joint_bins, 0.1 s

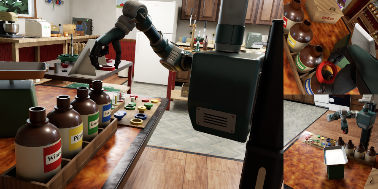R joints 86 33 -52 112 85 -91 23, 463 12 1054, -1 -1 -100, 59 81 -1, 52, tips 15 13 125, 24 81 125, 6 80 125, -10 41 58, -21 41 53. Torso joints 576. Base. Camera -111 764 1202, 47 -84 -25, -86 -50 7

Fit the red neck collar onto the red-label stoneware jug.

131 116 125 123 126 129 131 99 128 128 128 128 128 128 128 128 128 128 128 128 128 128 128 128 128 128 128
